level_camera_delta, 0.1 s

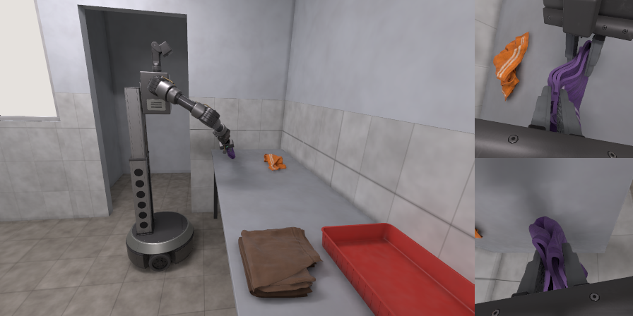R -51 498 1766, 16 68 71, -97 24 -1, 24. L -69 422 1819, 66 72 -22, -75 65 -11, 9. Base. Camera 638, 1 30 95, 100 -4 0

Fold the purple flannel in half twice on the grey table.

R500500500 L497501499502500481495 B500500500
